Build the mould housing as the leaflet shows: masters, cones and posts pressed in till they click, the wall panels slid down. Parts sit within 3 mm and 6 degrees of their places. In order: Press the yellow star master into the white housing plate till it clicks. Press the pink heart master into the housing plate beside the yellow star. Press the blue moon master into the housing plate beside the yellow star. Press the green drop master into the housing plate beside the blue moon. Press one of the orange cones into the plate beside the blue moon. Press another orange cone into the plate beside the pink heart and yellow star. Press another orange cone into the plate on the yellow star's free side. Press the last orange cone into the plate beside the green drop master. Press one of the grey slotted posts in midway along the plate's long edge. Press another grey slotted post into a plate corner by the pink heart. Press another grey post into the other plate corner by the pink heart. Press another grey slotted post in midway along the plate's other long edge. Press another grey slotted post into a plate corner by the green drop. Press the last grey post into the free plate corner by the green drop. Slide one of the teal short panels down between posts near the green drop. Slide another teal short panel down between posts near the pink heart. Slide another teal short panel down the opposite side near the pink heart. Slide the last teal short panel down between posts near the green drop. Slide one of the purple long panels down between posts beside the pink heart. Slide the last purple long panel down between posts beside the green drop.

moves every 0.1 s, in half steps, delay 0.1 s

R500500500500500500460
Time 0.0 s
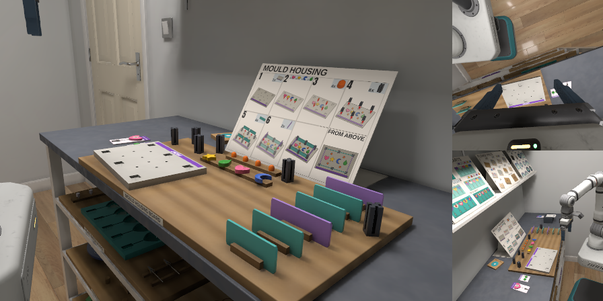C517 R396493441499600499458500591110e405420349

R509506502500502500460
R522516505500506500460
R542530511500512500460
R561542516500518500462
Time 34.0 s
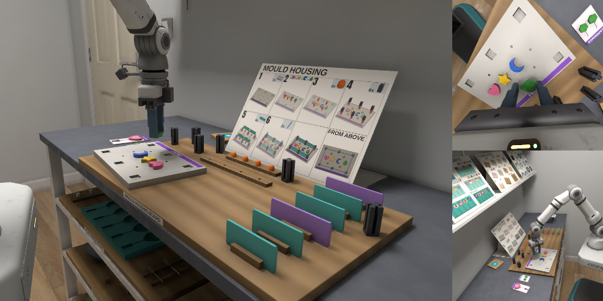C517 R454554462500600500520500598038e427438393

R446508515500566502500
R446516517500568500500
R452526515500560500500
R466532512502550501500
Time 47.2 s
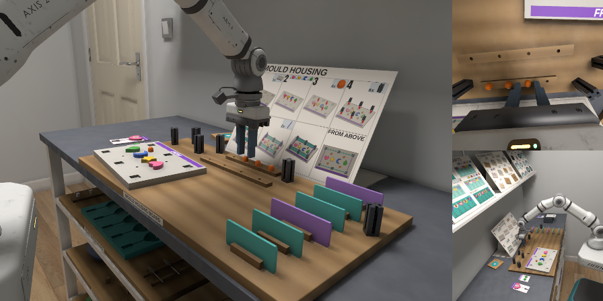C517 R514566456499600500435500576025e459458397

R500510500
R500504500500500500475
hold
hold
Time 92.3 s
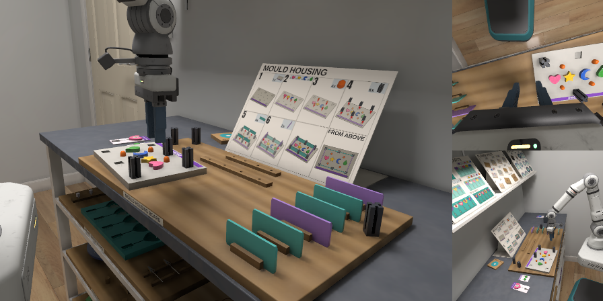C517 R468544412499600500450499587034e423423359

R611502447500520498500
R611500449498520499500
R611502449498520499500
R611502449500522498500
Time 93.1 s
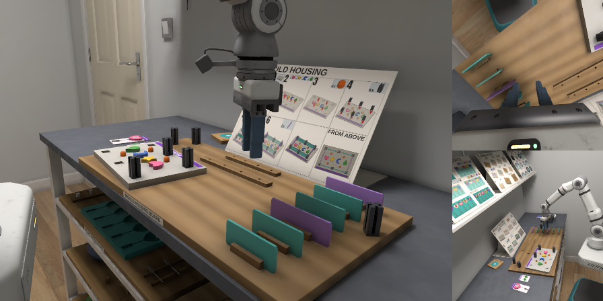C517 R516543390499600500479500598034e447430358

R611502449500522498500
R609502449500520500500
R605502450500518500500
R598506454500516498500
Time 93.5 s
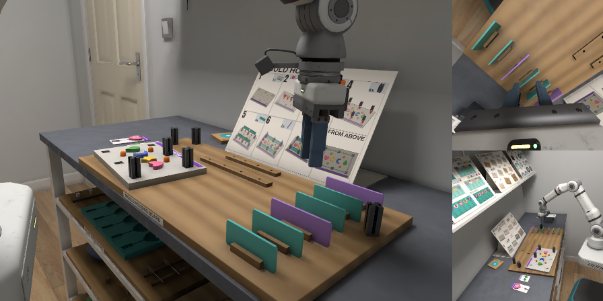C517 R539544379498600500495500600034e462438356

R585514461498512499500
R567526470498510499500
R550534478500508498500
R530538487500506498500
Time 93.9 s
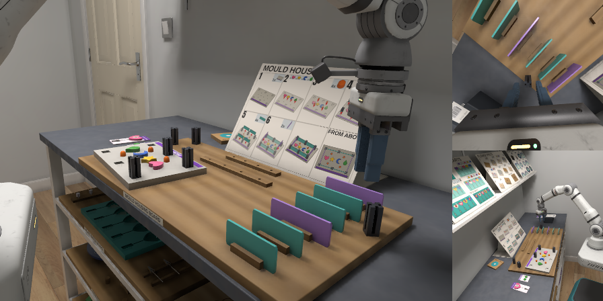C517 R557547370498600500505500600034e475448353

R513536495
R504528499500502500500
R500516500
R500506500
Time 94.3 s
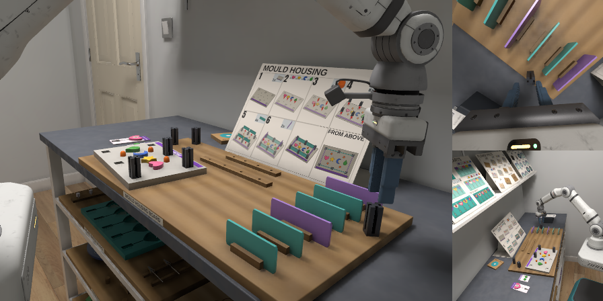C517 R562554369498600500508501600034e480453353

hold
hold
R497508507500502498496
R495516514500504498500
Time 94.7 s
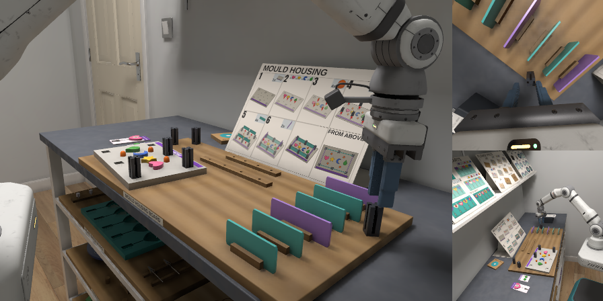C517 R562555369499600500508500600034e480454353

R496524511500504500500
R501528504
R500526500
R498520500
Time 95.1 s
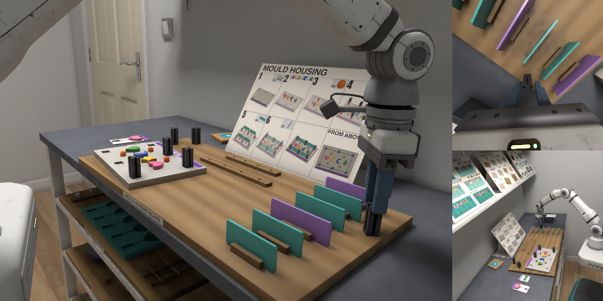C517 R561560371499600500510501599030e481455355

R500510500
R500504500500500500470
hold
hold
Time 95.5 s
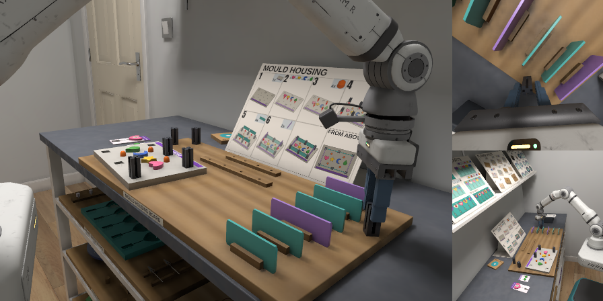C517 R561563371499600500510501599027e482456355

hold
R500496498
R500482498
R498464500
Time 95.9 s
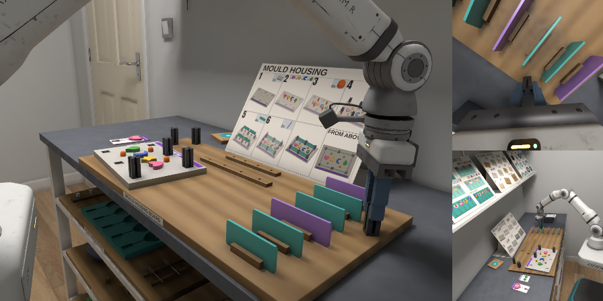C517 R561563371499600500510501599019e482456355

R484444510500496500500
R462434521500492500500
R433446539500490500500
R408468553500488500500
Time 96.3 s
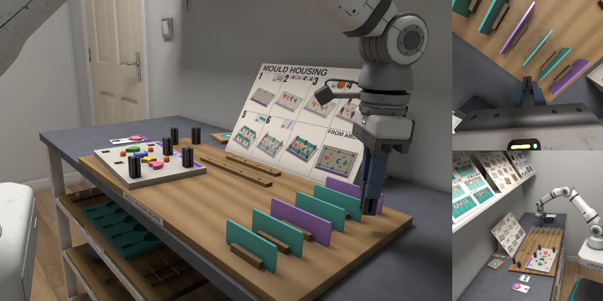C517 R557552373499600500507500600019e476450355

R395488560500486502500
R391496561500484502500
R393500560500482502500
R393500560500482502500
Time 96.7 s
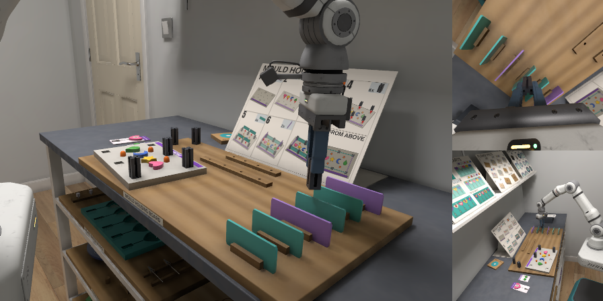C517 R536548385500600499497501600019e462439359

R393498560500482502500
R394500562502482500500
R394500562502482500500
R393500560500480502500
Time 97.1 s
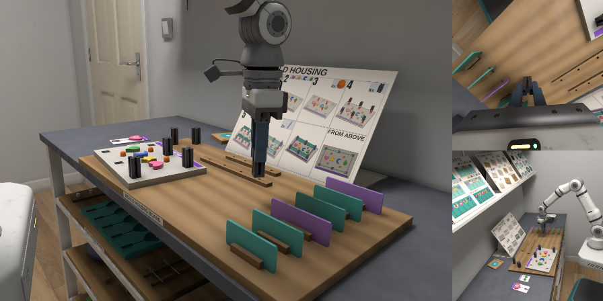C517 R513548398500600500484500599019e448432362

R393500560500480502500
R394500562500482502500
R395498562500482502500
R395500562502480501500
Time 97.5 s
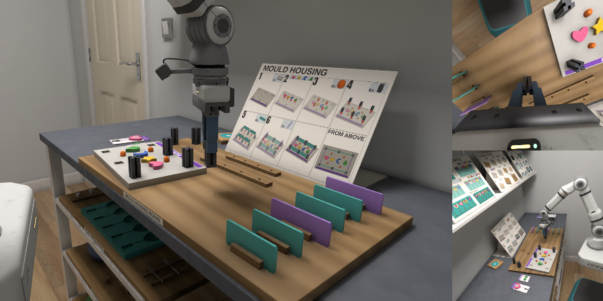C517 R490548411500600499470501595019e436428365

R394500562502480501500
R394500562500482502500
R396500564500484502500
R397500561500486502500
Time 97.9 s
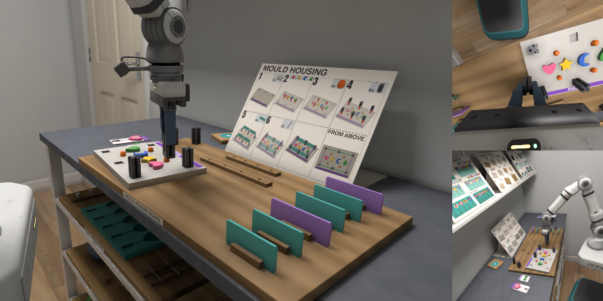C517 R467548424500600499457500590019e427426368

R403502558500486502500
R412504552502488501500
R427512546502490501500
R439520537500492502500
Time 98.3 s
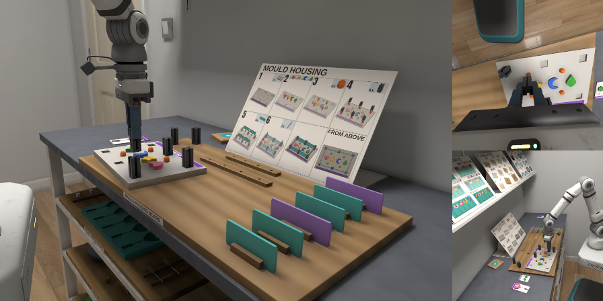C517 R446548436500600499448500585019e420426372

R459530526
R477534516500496502500
R490528509
R497520503
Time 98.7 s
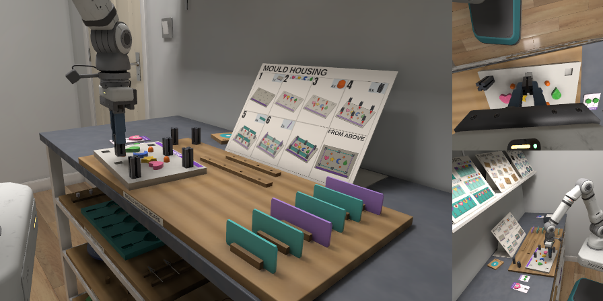C517 R437554442499600499444500583019e418429379

R500510500
hold
hold
hold
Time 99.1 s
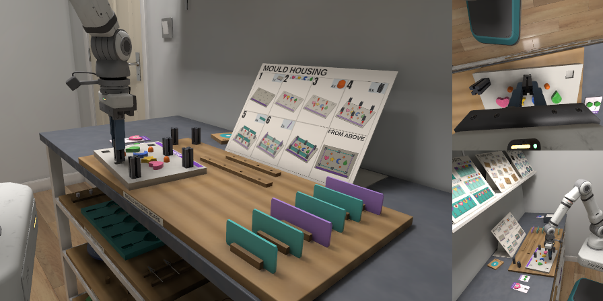C517 R436557443499600500444499583019e418430381

R498504499
R498510499500500498500
R498512500
R498512500
R500514500
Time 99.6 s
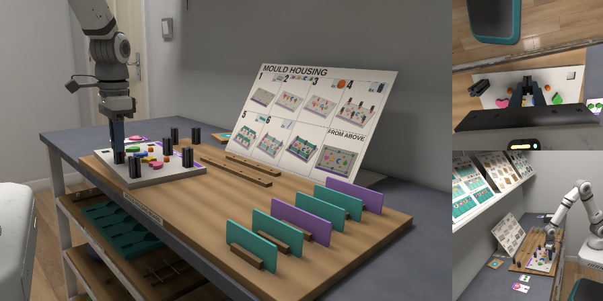C517 R436559442500600499444500583019e418430382

R500520500
R500518502
R500522502
R500524502
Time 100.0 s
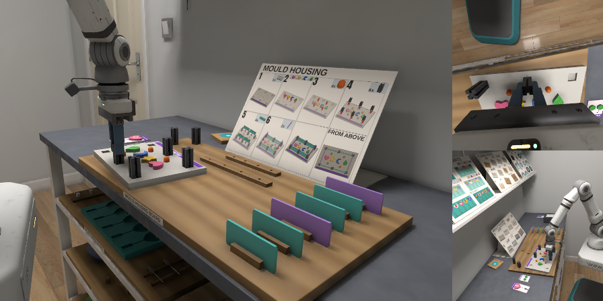C517 R436560442500600500444500583019e419431383

hold
R500516502
R500506502
R500504500
hold
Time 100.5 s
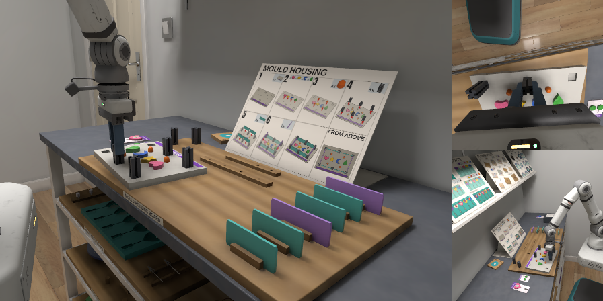C517 R436560442499600499444500583019e419431383

hold
R500500500
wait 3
R500500500500500500510
R500500500500500500508
hold
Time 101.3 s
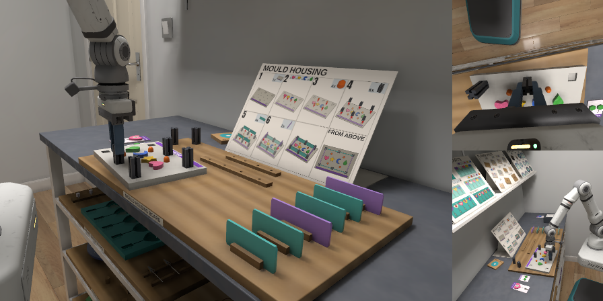C517 R436560442499600500444500583019e419431383

hold
R500494500
R500480502
R503462503
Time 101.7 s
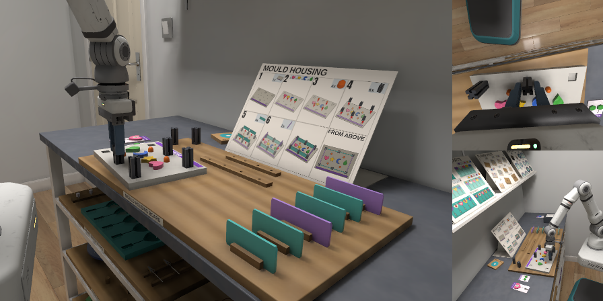C517 R436560442499600499444500583027e419430383

R508442508
R521438528500496500507
R541458562500488500500
R561484590498484500500
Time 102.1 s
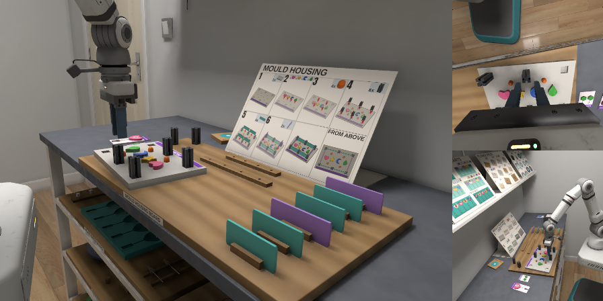C517 R438549445500600500443500582027e418428378

R569498601498482500500
R569498601500480500500
R569498599502478500500
R569500601502476500500
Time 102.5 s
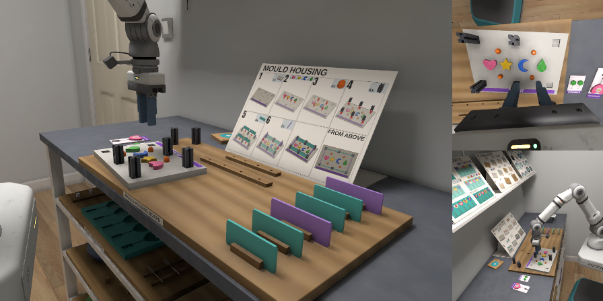C517 R451546465499600499432500573034e425437392

R569500599501478498500
R566502595501480498500
R560504588500482500500
R553508578500484500500
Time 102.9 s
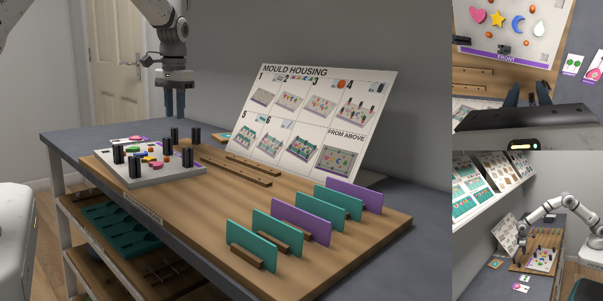C517 R466547486499600499421500561034e433451407

R546514565502488500500
R535520551502492500500
R522528534502494500500
R513532520501496498500
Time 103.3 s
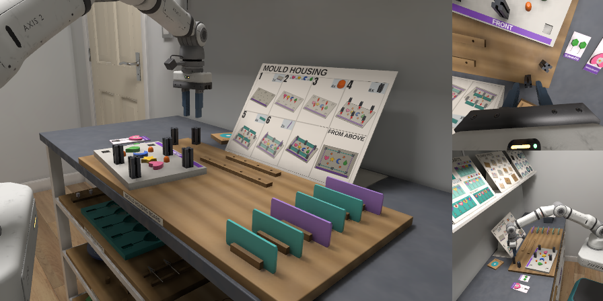C517 R476550500499600499415499553034e440468418

R504524507
R500514502
R500506500
hold
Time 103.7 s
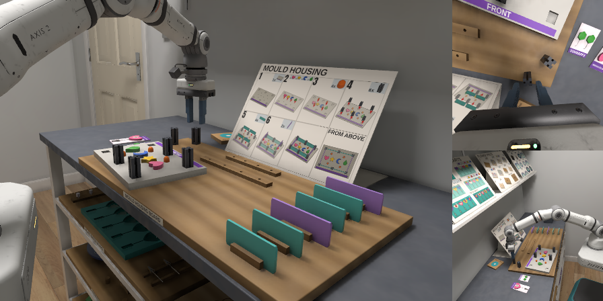C517 R477555503500600499415500552034e441472420

hold
R498510499500500500496
R498522499
R498528499
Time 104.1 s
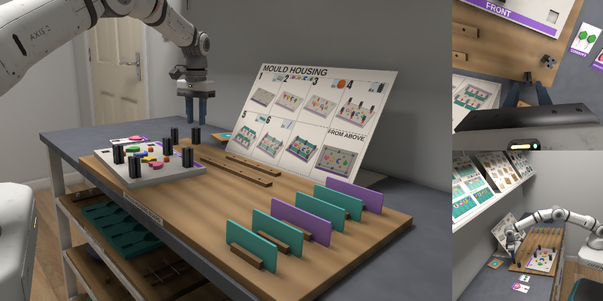C517 R477556503500600500415500552032e441473420

R500528498
R500522498
R500516500
R500508500
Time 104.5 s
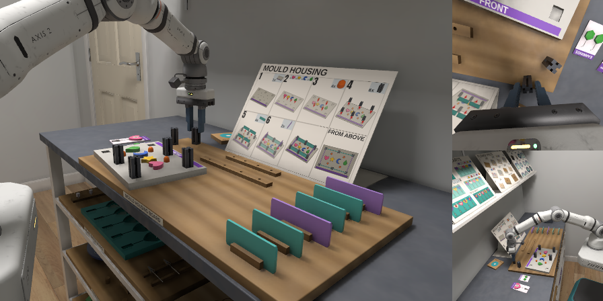C517 R477562503500600499415500552030e442474421

R500504500500500500470
hold
hold
hold
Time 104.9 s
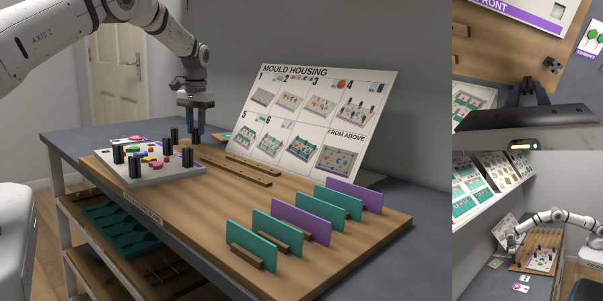C517 R477563503500600499415500552029e442475421

hold
hold
R500496500
R500482500500502500500
R497462497500504500500
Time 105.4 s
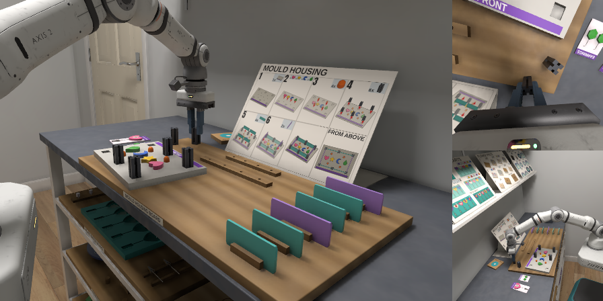C517 R477563503500600499415500552019e442475421

R485438489500510500500
R466426479500518500500
R437436461500526500500
R415458446500532500500
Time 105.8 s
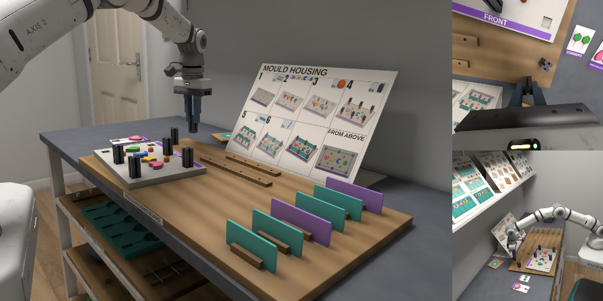C517 R474551501500600500419500558019e439467418

R409482439500532502500
R414502442499528502500
R429522453499524502500
R445534466498520500500
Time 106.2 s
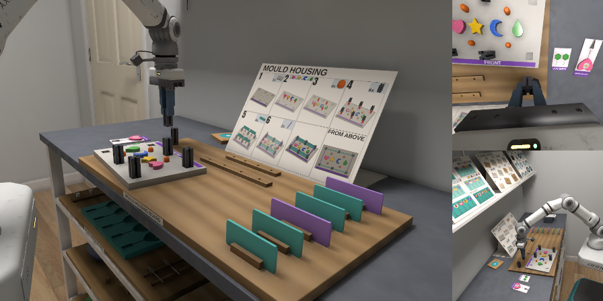C517 R456546489499600500434500575019e429450407

R464540478500514500500
R481540488500508500500
R493532496
R498522499500502500500
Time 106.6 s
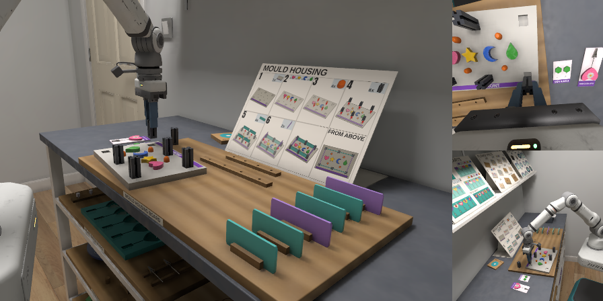C517 R447554483500600499443500582019e425448406

R500510500
hold
hold
hold
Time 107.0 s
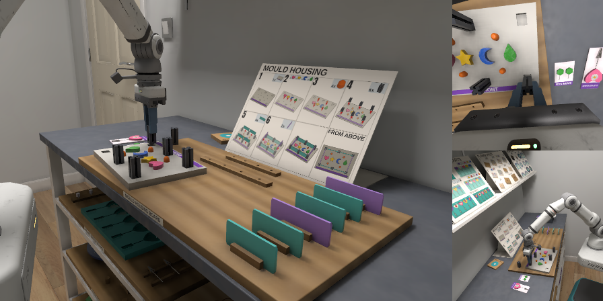C517 R447557483500600499444500583019e425449407

R500506498
R498512499
R498512499
R500510500
R500512500
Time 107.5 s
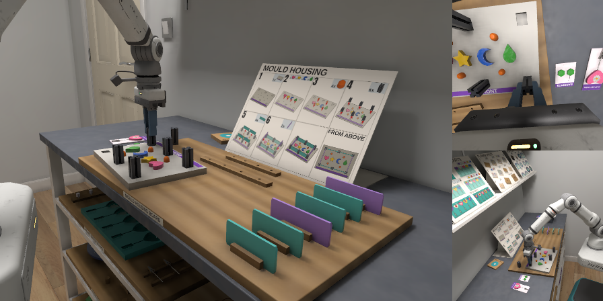C517 R447559483500600499444500583019e425449408

R500516500
R500520500
R500526500
R500526502
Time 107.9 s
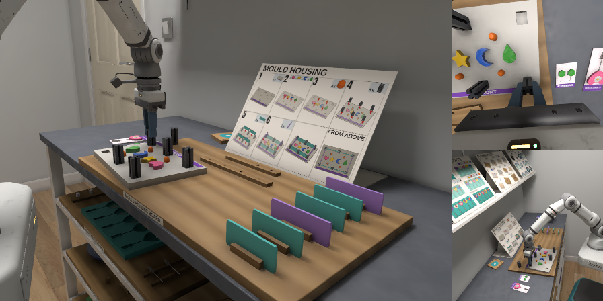C517 R447560483500600500444500583019e425450408

hold
R500516500
R500508500
R500506500
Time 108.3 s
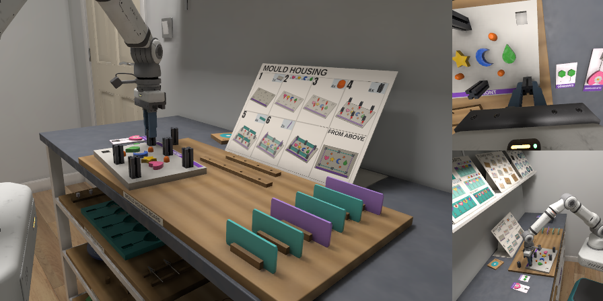C517 R447560483500600499444500583019e425450408

hold
hold
R500500500
hold
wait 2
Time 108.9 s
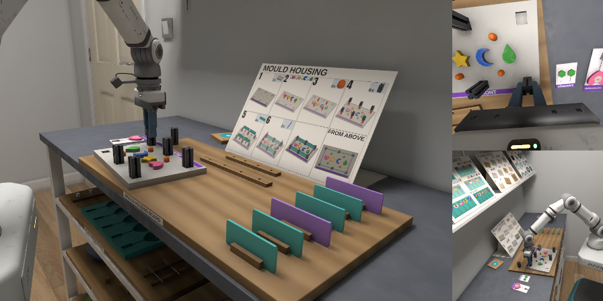C517 R447560483500600499444500583019e425450408

R500500500500500500510
R500500500500500500508
hold
hold
R500494500
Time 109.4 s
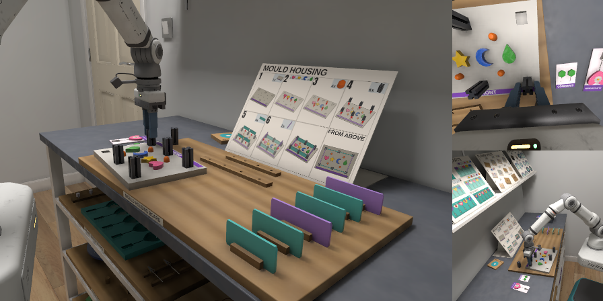C517 R447560483500600499444500583027e425450408

R500482500
R503466503500502500500
R511450514500506500500
R525452529500514500507
